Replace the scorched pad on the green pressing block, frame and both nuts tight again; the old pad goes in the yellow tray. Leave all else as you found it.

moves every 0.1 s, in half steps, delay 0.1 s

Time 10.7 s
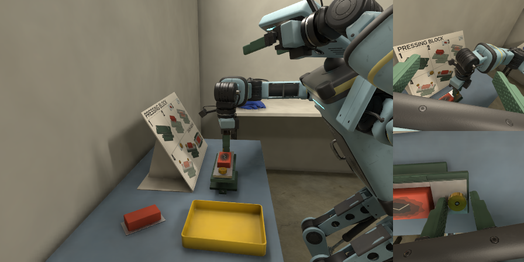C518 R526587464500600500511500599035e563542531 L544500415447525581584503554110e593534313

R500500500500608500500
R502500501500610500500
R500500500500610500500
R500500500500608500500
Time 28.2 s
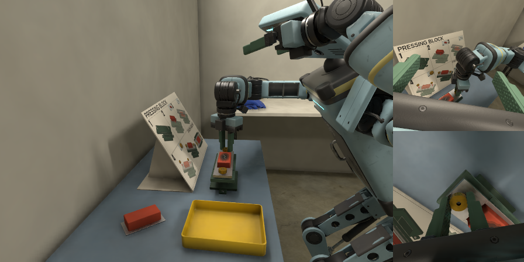C518 R526586464500600500571499430025e563540531 L544500415447525581584503554110e593534313

hold
hold
R499498502500544500510
R499498502500588500500
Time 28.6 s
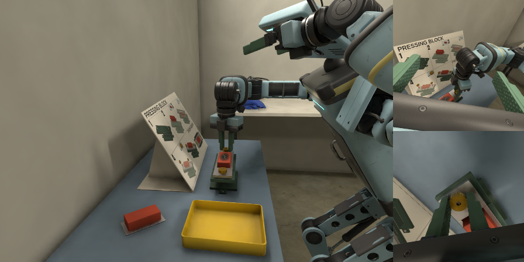C518 R526586464500600500583500444025e563540531 L544500415447525581584503554110e593534313

R499500502502602501500
R500500500502604501500
R500500500500604500500
R500500500500602500500
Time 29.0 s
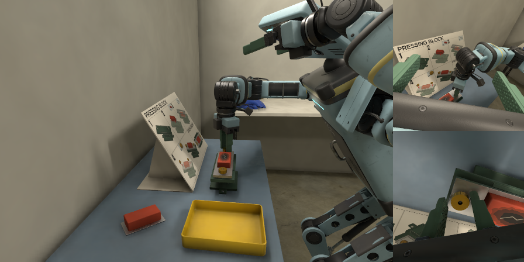C518 R526586464500600500525500403035e563540531 L544500415447525581584503554110e593534313

R500500500500602500500
R501500498499602502500
R500500500499602502500
R500500500500602500500
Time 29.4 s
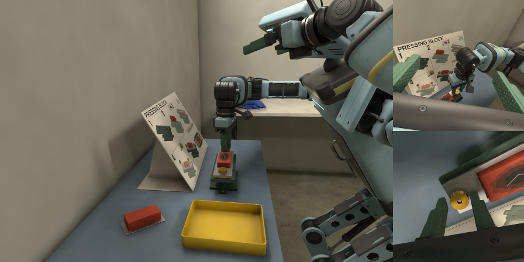C518 R526586464500600500450500414035e563541531 L544500415447525581584503554110e593534313

R500500500500602500500
R500500500500602500500
R500500500500602500500
R500500500500602500500e500494500
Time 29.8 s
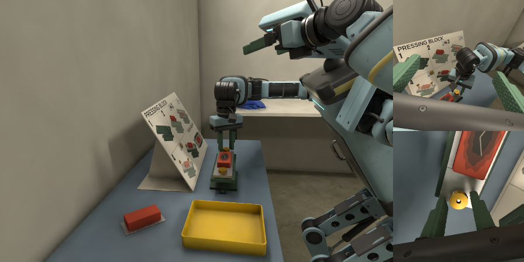C518 R526586464500600500406500465035e563541531 L544500415447525581584503554110e593534313

R500500500500602500500
R500500500502602501500
R500500500502602501500
R500500500500602500500
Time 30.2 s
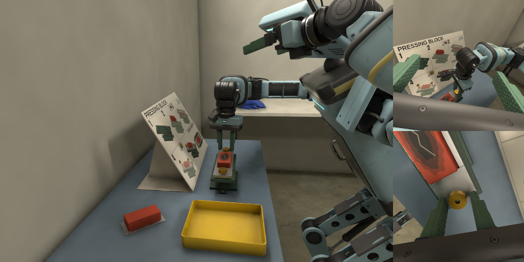C518 R526586464500600500414500550035e563540531 L544500415447525581584503554110e593534313

R500500500500602500500
R500500500500602500500
R500500500499602502500
R500500500500602503500
